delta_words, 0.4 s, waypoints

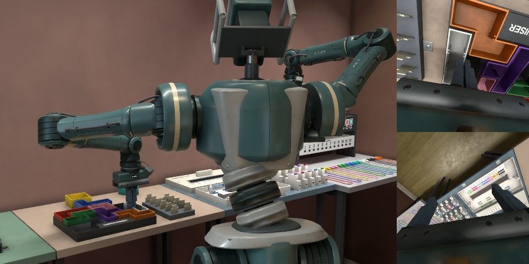R 335 200 1690, 0 100 0, -97 0 -24, 110. L -219 476 1519, 0 100 0, -80 0 -59, 1. Base. Camera 516, 0 15 99, 100 0 0

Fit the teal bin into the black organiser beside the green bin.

R right 0 L up 22 away 3 tipaway 0 open 16 B500500500
